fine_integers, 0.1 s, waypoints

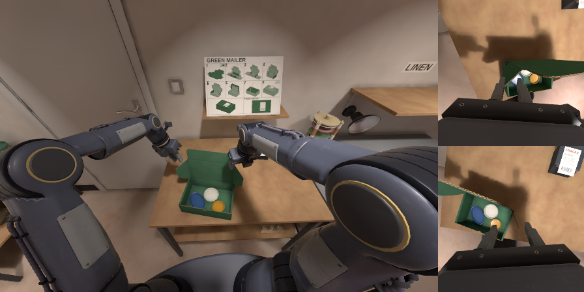R 442 -149 289, 28 4 -96, 16 -99 0, 60. L 545 121 253, 6 -30 -95, -41 -88 25, 25. Base. Camera 54 -11 767, 73 -10 -68, -13 -99 0
44185,-14886,28874,-30783,-2440,-4450,5953,54463,12112,25263,27912,-5937,1702,2534,0,0,0

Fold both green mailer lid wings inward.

44372,-15075,33617,-29635,-7598,-3935,5953,56858,13603,23781,26246,-4199,-709,0,50,-6,1
